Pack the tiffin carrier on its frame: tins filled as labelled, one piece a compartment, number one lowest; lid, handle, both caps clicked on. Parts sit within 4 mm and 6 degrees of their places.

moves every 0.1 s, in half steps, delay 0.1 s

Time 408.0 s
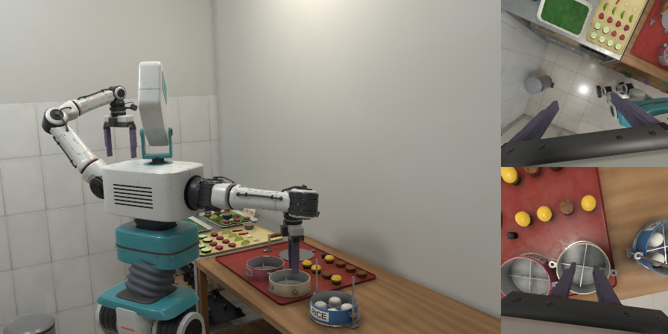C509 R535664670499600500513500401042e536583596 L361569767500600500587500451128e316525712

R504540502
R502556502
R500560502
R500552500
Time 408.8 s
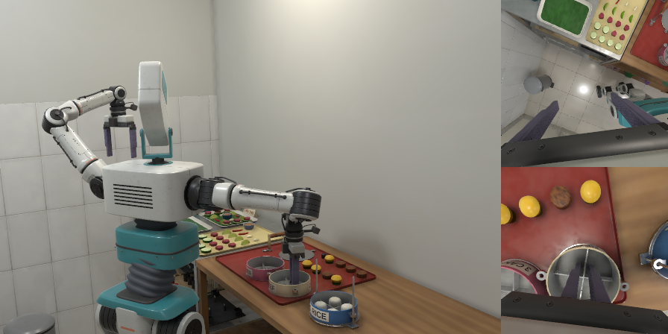C509 R536680670499600500513500401020e539586601 L361569767500600500587500451128e316525712

R500498500500500498480
hold
hold
hold
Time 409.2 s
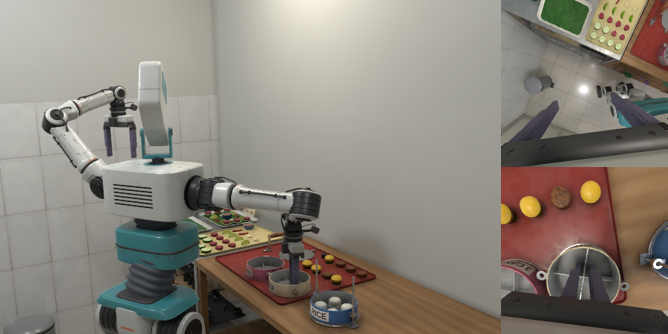C509 R536680670500600500513500401014e539586601 L361569767500600500587500451128e316525712

hold
hold
R500496500
R500478500
R500456500
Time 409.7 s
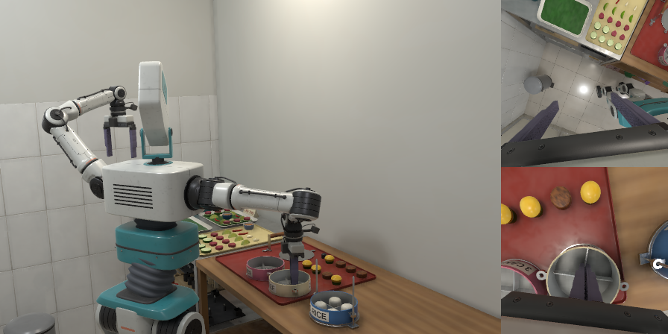C509 R536679670500600500513500401003e539586600 L361569767500600500587500451128e316525712

R502428496500496502500
R503406492500490502500
R506396487500488500500
R508398479500486500500
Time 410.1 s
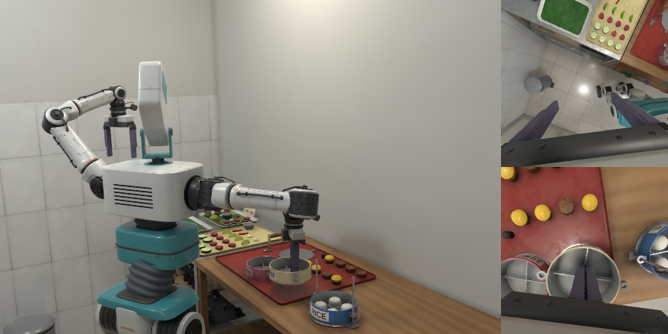C509 R536662669500600500518500402003e535582594 L361569767500600500587500451128e316525712

R514402467500486500500e480498467
R517406456498486502500
R523416442498486502500
R530428431500486500500
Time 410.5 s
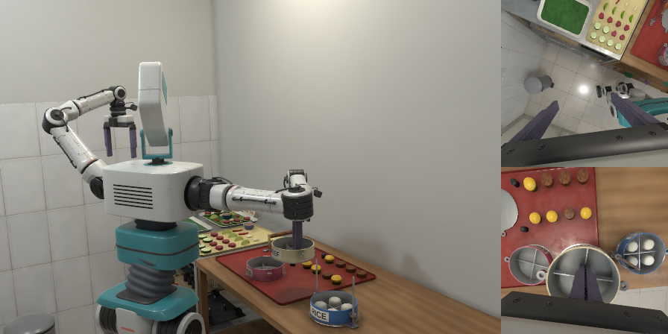C509 R540640661500600500529500404003e529582586 L361569767500600500587500451128e316525712

R534446419500486500500
R537462410498486500500
R539482406498486500500e440476449
R539496404500486500500e435468452
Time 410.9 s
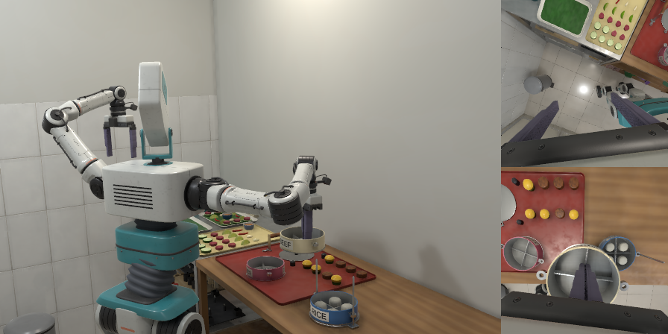C509 R546630645500600500538500407003e521581577 L361569767500600500587500451128e316525712

R539506406500486500500
R539516410500486500500
R531524423498490500500
R525524440498494500500
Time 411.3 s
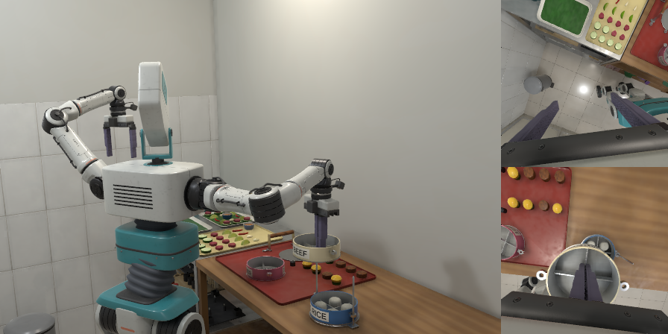C509 R555631625499600500547501412003e508577568 L361569767500600500587500451128e316525712

R517520462498496500500
R508514479
R503508488
hold
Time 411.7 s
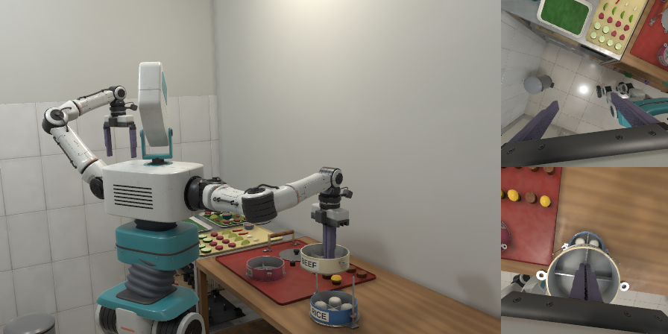C509 R559636615499600499550500414003e504576566 L361569767500600500587500451128e316525712

hold
hold
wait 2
R517506512
R534516522
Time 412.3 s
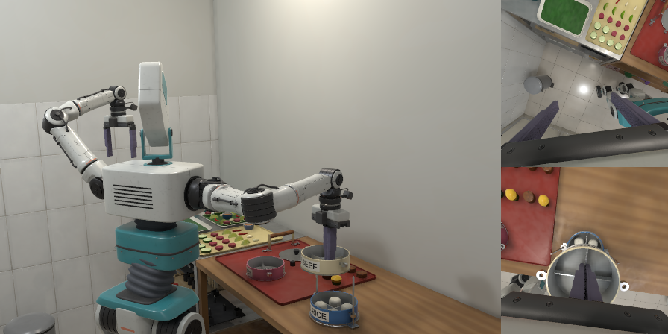C509 R559636615499600499550500413003e504576565 L361569767500600500587500451128e316525712

R536530522e534510518
R530538518500500498500
R517534510
R504528502
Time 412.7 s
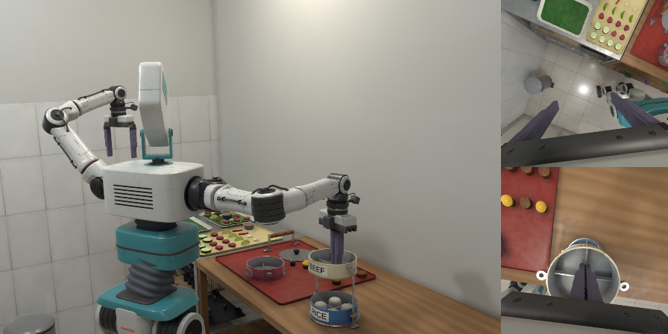C509 R566642619499600499550500414003e511578569 L361569767500600500587500451128e316526712

R500528500
R500534500
R500550500
R500564500e506510503
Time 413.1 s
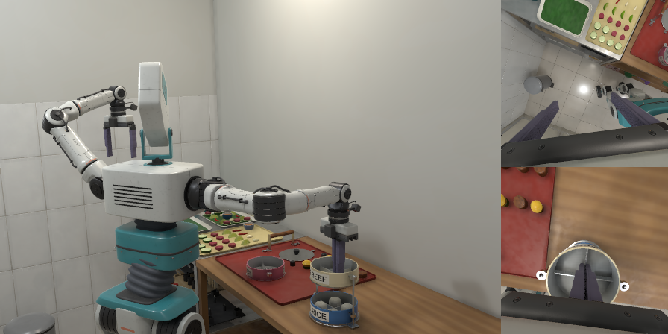C509 R567651619500600500550500414003e511578570 L361569767500600500587500451128e316525712

R500566500
R500556500
R498540500
R500526500
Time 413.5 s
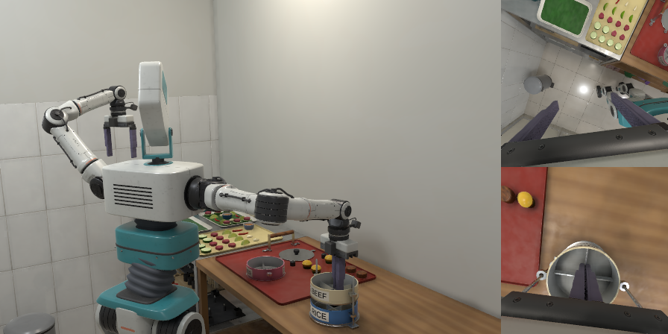C509 R567665619500600499550500414003e513579571 L361569767500600500587500451128e316525712

R500512500
hold
hold
hold
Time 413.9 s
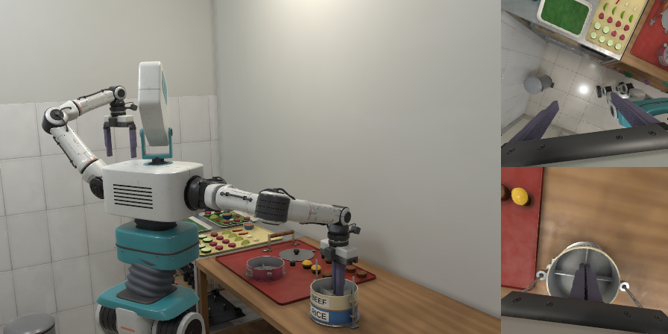C509 R567667619500600500550500414003e513579571 L361569767500600500587500451128e316525712

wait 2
R500500500500500500540
R500500500500500500540
R500500500500500500540
R500500500500500500540
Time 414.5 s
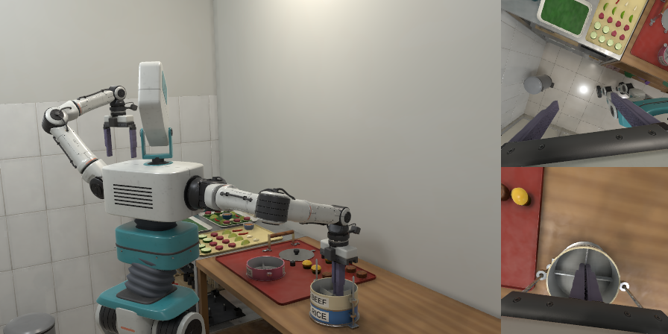C509 R567667619500600500550500414009e513579571 L361569767500600500587500451128e316525712

R500500500500500500519
hold
hold
hold
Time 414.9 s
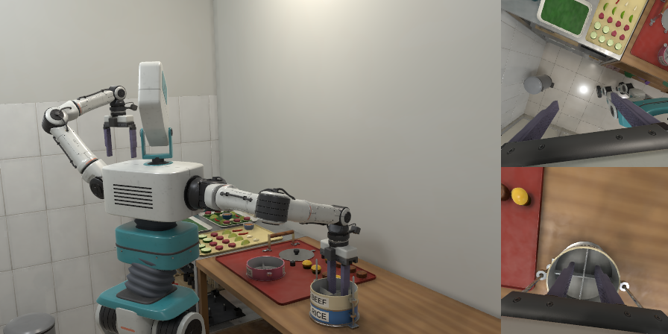C509 R567667619500600500550500414049e513579571 L361569767500600500587500451128e316525712

R500490500
R500470500
R500448500
R500432500e489498493
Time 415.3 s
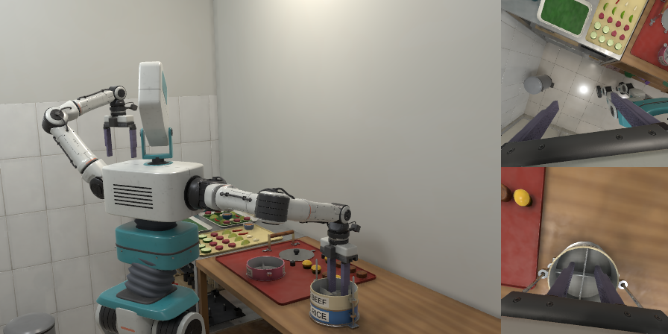C509 R567664619500600500550500414049e513579571 L361569767500600500587500451128e316525712

R500434514500496502500e504504502
R501454540498490502500e528506519
R502478569496482502500
R504496591496472504500
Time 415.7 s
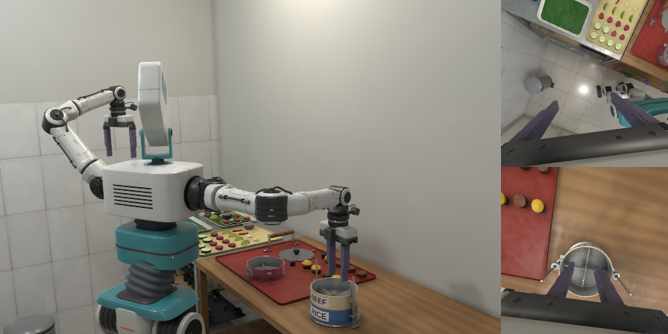C509 R567651623500600499553500415049e514579571 L361569767500600500587500451128e316525712

R504508601495464505500
R504514603495462505500
R504518603494464503500
R502520601494464503500
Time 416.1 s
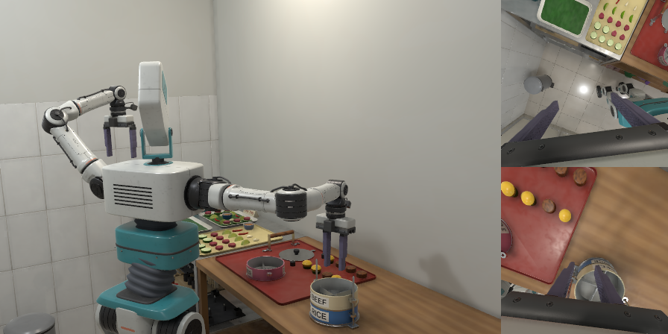C509 R567652645497600495572499431049e529580585 L361569767500600500587500451128e316525712

R504522601496462504500
R504526601496462504500
R505528599496464504500
R505530597496464504500
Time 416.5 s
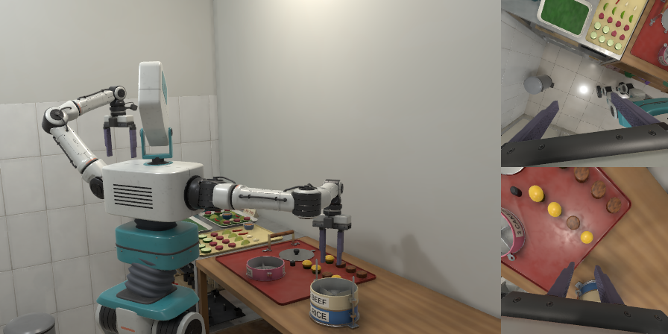C509 R568658670496599488591499458049e543587612 L361569767500600500587500451128e316525712

R504532589498466502500
R503534575498474502500e511514576
R502532555498482500500e507508561
R502524534500490500500
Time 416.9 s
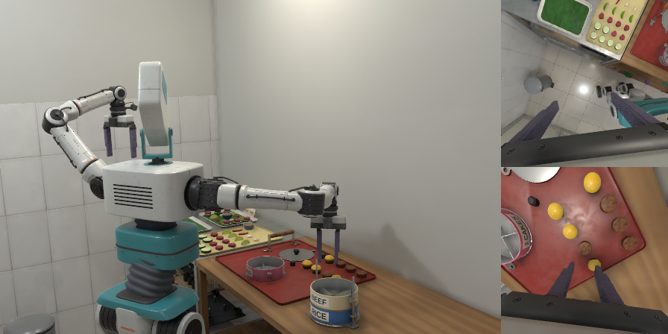C509 R569664686496599485597500477049e546590626 L361569767500600500587500451128e316525712

R502518516
hold
hold
hold
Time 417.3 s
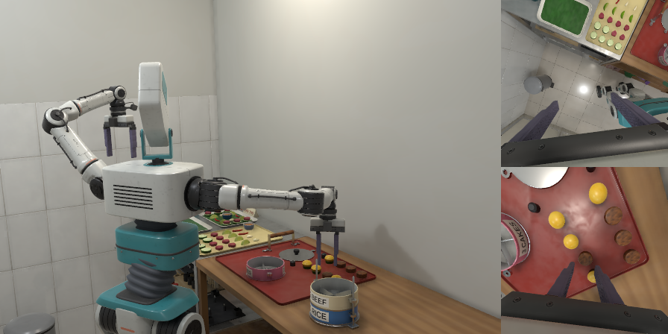C509 R569668691497599484598501482049e546591632 L361569767500600500587500451128e316526712

hold
hold
R500514500
R500528498
R500540498
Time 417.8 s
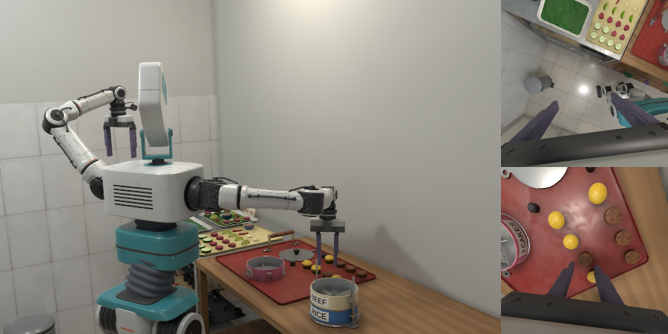C509 R569670691497599485598500482049e546592632 L361569767500600500587500451128e316526712

R500544500
R500536500
R500524500
R500512500
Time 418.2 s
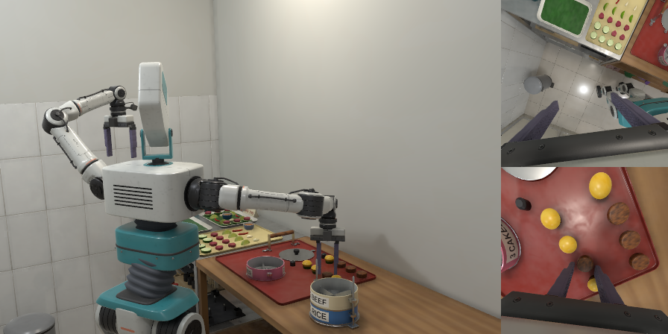C509 R569678691497599484598500482049e546594633 L361569767500600500587500451128e316526712

R500504500
hold
hold
R500500500500500500491
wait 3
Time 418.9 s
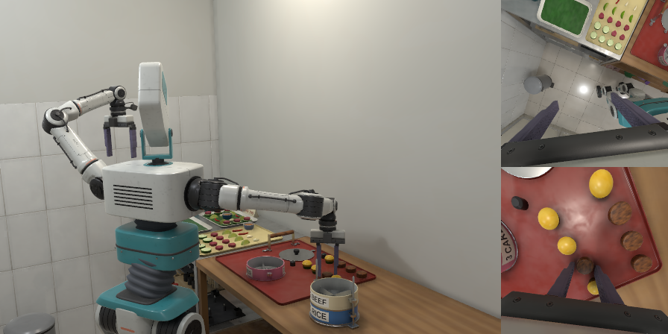C509 R569679691497599485598500482049e546595633 L361569767500600500587500451128e316526712

hold
hold
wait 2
R500476500
R500450496
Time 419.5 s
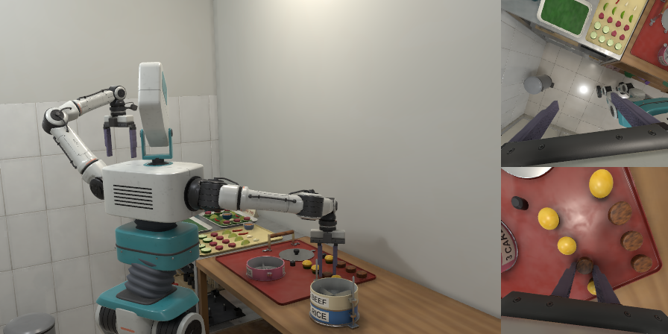C509 R569677691497599484598500482041e546594633 L361569767500600500587500451128e316526712

R501428478
R501416456500502500500
R502420432
R502434414500502500500
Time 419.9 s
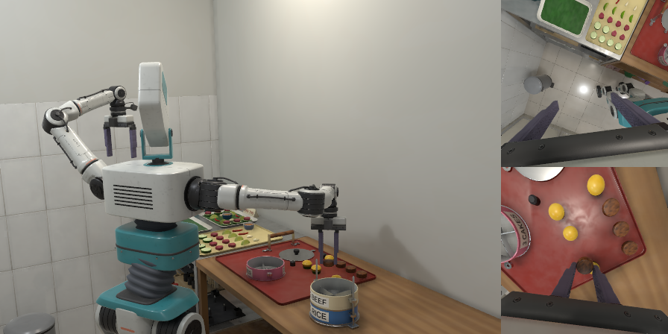C509 R570661682497599485598500481041e545588622 L361569767500600500587500451128e316526712

R499450401500504502500
R496462397498504502500
R494472393
R492480392500502502500
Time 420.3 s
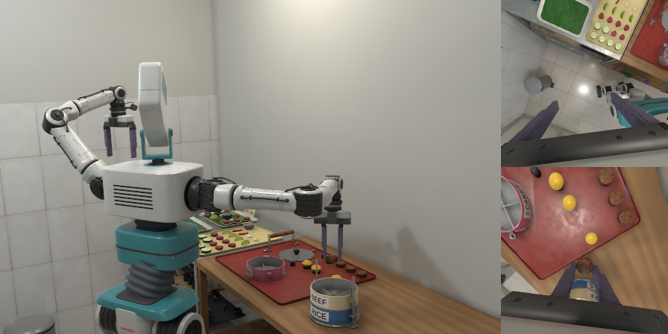C509 R569651659497599485598500479041e539584602 L361569767500600500587500451128e316526712

R489486390500504502500
R487490390
R484494391498502500500e439492420
R480498391e434494428
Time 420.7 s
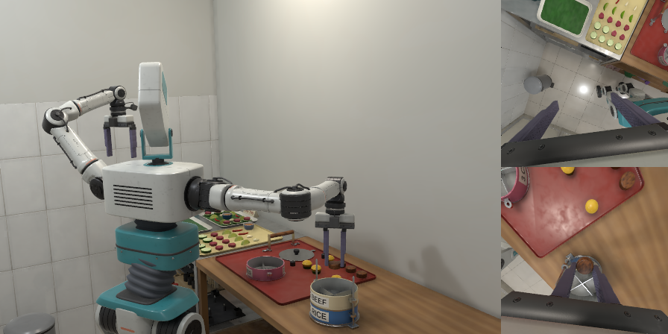C509 R566649635497599485597500477041e527581583 L361569767500600500587500451128e316525712

R478504393500504502500
R478508397
R478510411
R480510429498502500500e448496466
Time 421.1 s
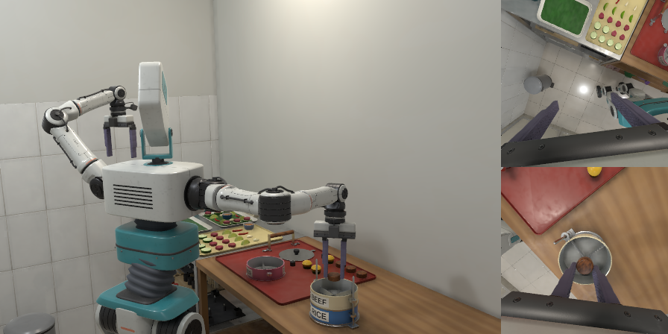C509 R561650613496599485597500475041e511578570 L361569767500600500587500451128e316525712

R487510452
R493510471
R497506488
R498502496
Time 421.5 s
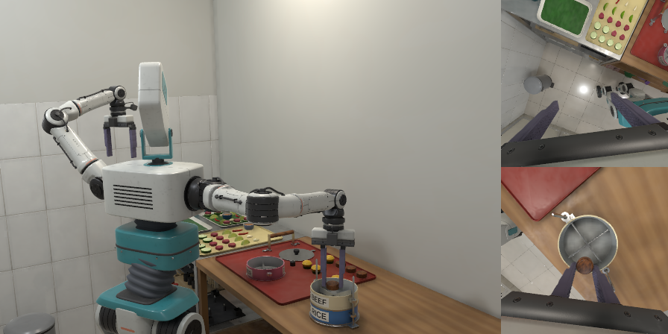C509 R560652605496599485597500474041e506578567 L361569767500600500587500451128e316526712

hold
hold
hold
R500518500
R500536500
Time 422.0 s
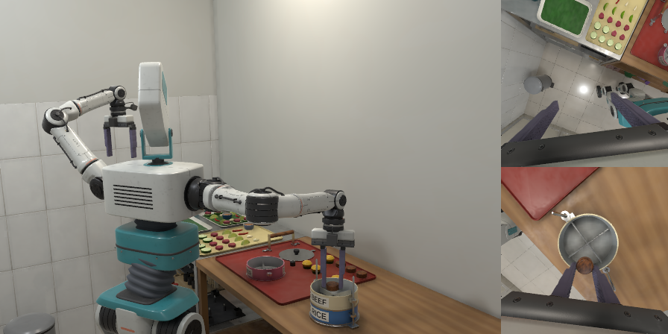C509 R559654605496599485597500474041e506578567 L361569767500600500587500451128e316526712

R500548500
R500550500e504510500
R500542500
R502528500
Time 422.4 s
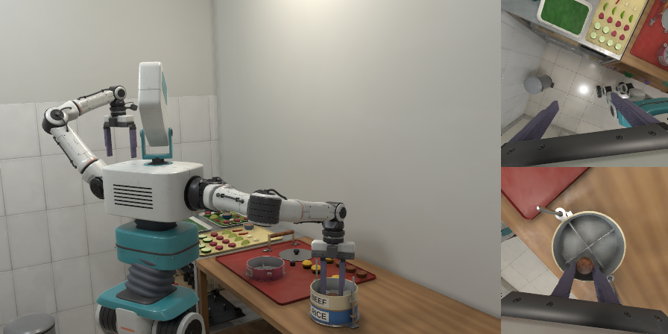C509 R559663605496599485597500474041e507579567 L361569767500600500587500451128e316525712

R500514500
hold
hold
hold
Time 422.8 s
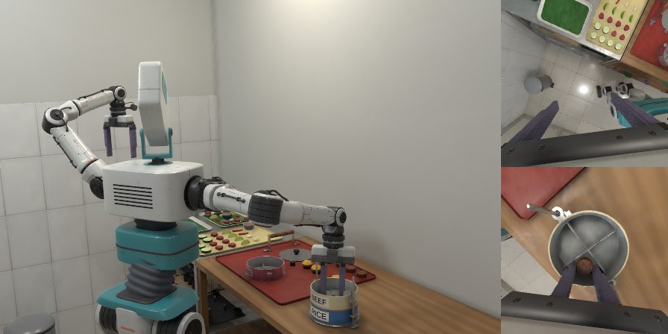C509 R560666605496599485597500474041e508579568 L361569767500600500587500451128e316525712

hold
R500500500500500500504
hold
R500498500
R500482502
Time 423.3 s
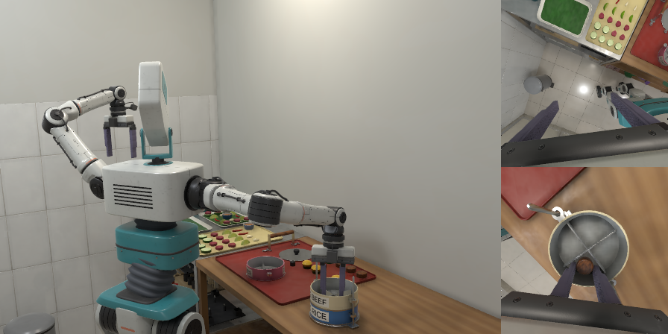C509 R560666605496599485597500474045e508579568 L361569767500600500587500451128e316525712

R502462504
R503442506
R503430510e496498498
R506434519e506502503
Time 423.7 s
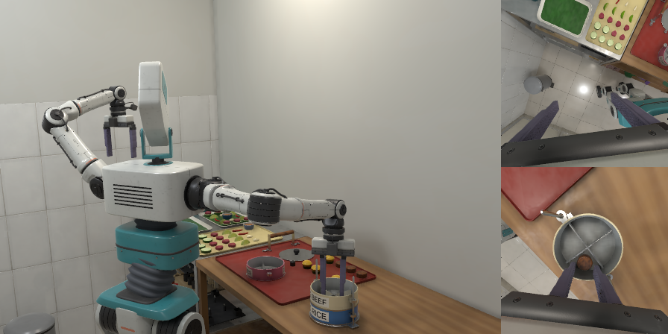C509 R560656606496599485597500474045e507578567 L361569767500600500587500451128e316525712

R511444529500502500500
R521466559502510498500
R530488588504520496500
R537502601507524495500
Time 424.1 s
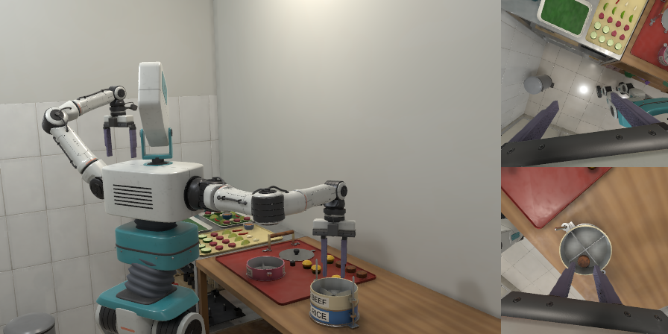C509 R562646614497599486596499471045e512578570 L361569767500600500587500451128e316525712

R538510603509526493500e562514554
R536516603509526493500e560516557
R536518603509526493500e556516559
R538518603509526493500
